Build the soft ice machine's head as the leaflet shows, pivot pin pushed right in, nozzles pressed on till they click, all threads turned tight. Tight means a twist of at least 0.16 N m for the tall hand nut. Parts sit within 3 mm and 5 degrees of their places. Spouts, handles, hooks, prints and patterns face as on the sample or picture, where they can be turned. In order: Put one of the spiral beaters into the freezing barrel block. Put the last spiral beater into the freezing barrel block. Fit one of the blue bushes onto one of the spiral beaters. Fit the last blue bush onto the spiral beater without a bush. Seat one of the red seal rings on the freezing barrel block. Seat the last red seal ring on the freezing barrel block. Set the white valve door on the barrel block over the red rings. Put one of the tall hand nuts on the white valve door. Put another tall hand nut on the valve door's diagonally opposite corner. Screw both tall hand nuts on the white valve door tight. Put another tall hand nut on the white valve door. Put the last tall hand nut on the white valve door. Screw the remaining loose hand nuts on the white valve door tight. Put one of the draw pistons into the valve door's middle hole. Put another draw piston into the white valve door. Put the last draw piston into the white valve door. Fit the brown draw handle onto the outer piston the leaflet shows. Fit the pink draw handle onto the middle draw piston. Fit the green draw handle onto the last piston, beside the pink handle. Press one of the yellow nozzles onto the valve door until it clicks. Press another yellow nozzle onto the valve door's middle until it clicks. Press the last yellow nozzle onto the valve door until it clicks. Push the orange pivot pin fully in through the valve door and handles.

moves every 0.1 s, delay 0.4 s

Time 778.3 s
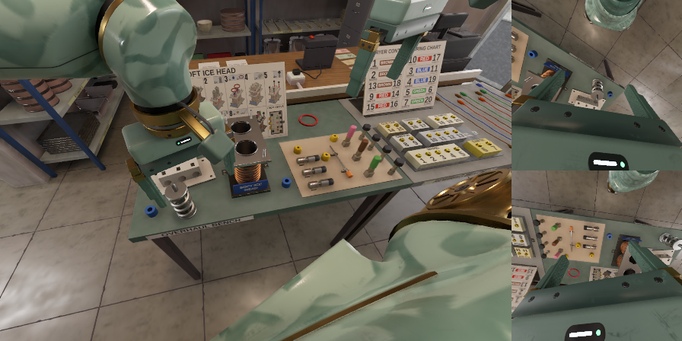C550 R555541338500600501416501446110e602480282 L475565296500600500416500446110e414502257

hold
L492500497500499500500
L479500493500496500500
R499499499 L467500490500494500500
L458501487500492500500
R500499499 L454501486500491500500
L454501485500491500500
L454500485500492501500
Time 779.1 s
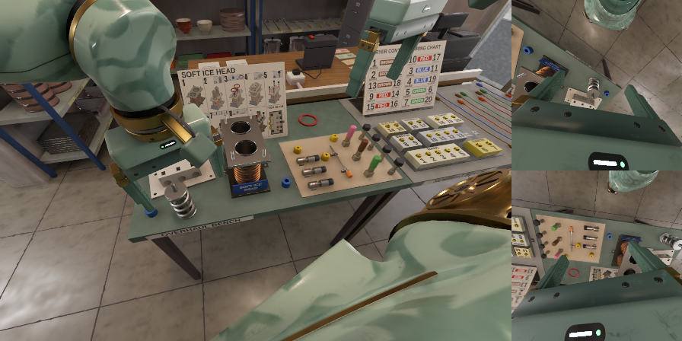C550 R555541338500600501416501446110e601480282 L468566294500600500418500443110e410502254

L454500486499492501500
L454501486499491500500
L453501486500491500500
L454501486500492501500
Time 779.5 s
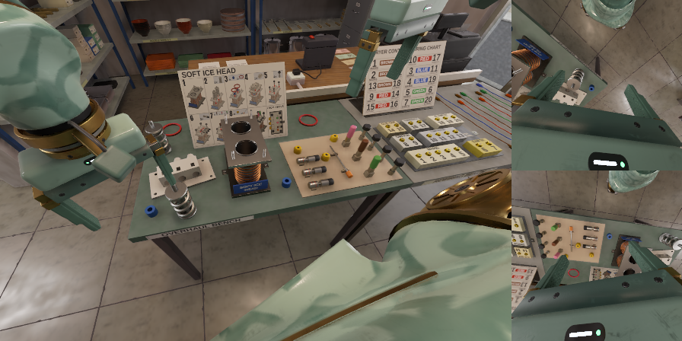C550 R555541338500600501416501446110e602480282 L446566287501600501427501431110e392502238

L454501485500492501500
L454500485500491501500
L453500486499491501500
L454501486499491500500
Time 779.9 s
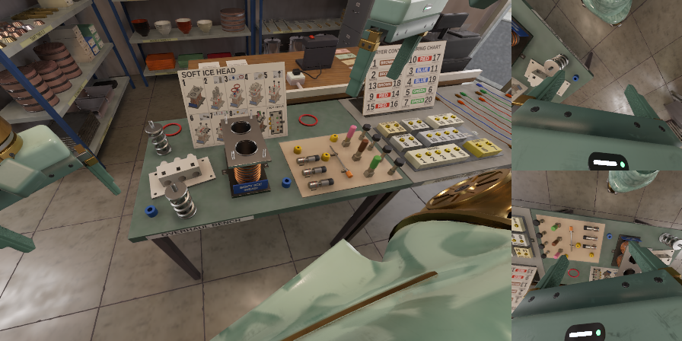C550 R555541338500600501416501446110e602480282 L425567281501600500437501422110e382505223

L454501486500491500500
L454500486500492501500
L454500486500492501500
L461500488500493501500
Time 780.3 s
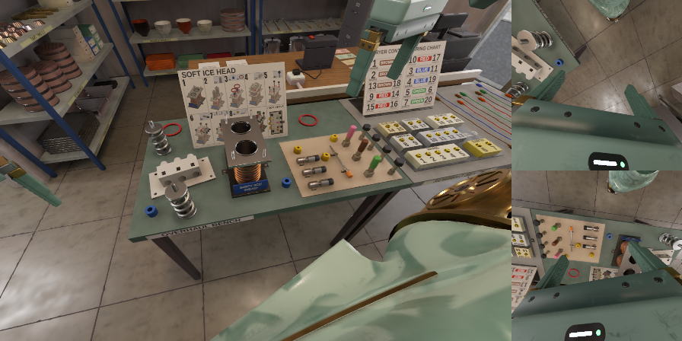C550 R555541338500600501416501446110e602480282 L404568274501600500448501415110e376508208

L471500492500494501500
L483500496
L494500498
hold
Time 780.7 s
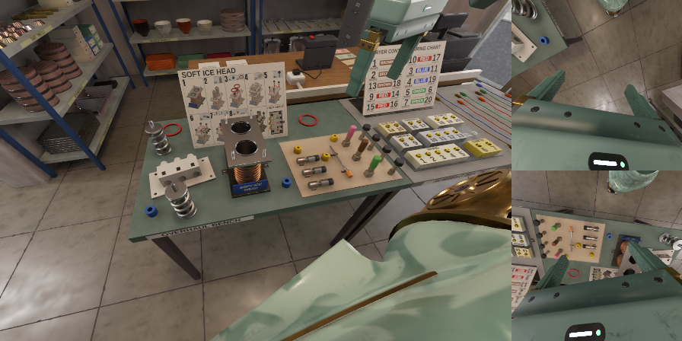C550 R555541338500600501416501446110e602480282 L387568269501600500458501409110e374510198

L500499500
hold
hold
R499501500500501501500
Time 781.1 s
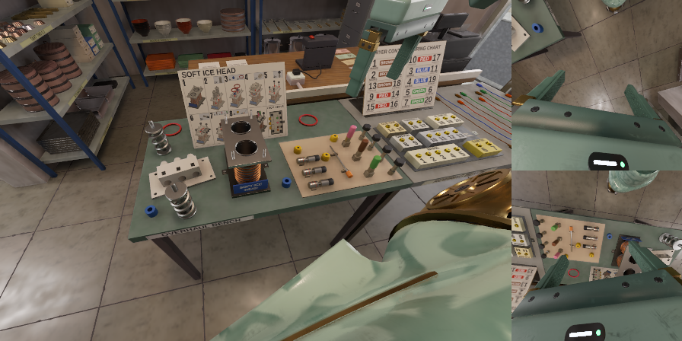C550 R555541338500600501416501446110e602480282 L381568267500600500461500408110e374512195

R498504501501504502500
R497507502501506504500
R495509502501508506500
R493512503501510507500e508510504
R490514504501512508500e510513505
R487516504500514510500e510514505
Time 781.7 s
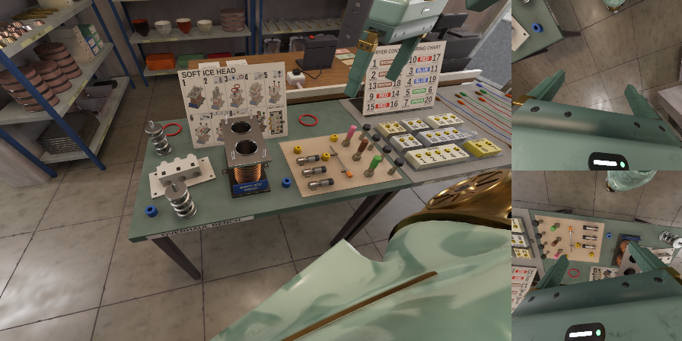C550 R554542338498600502414499449110e603481282 L381568267500600500461500408110e374512195

R485517505500516512500e511515505
R483517506500517514500e513518506
R479517506500518515500e513520506
R476517507500519517500e512523507
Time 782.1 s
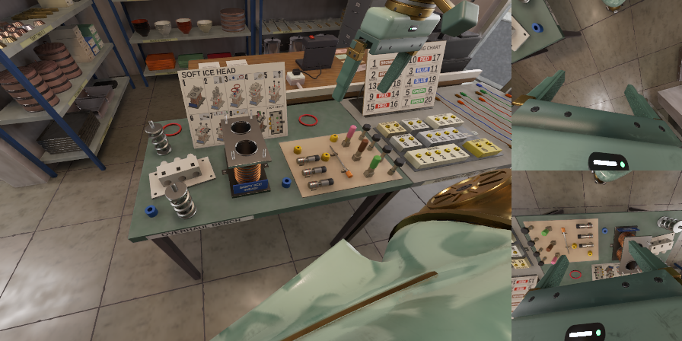C550 R551547339489599504408491462110e605484284 L381568267500600500461500408110e374512195

R473514509500519519500e513525507
R471510512500519521500e512526508
R469505516502517523500e511528509
R468498521505515524500e509530510
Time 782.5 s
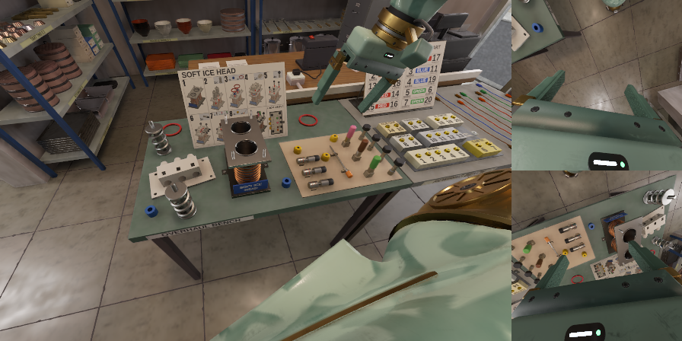C550 R543555342470595509405471487110e610492287 L381568267500600500461500408110e374512195

R470489525509512524500e507529509
R473480528513509523500e506528509
R477472529517505522500e503524509
R481467527520502520500e502522508
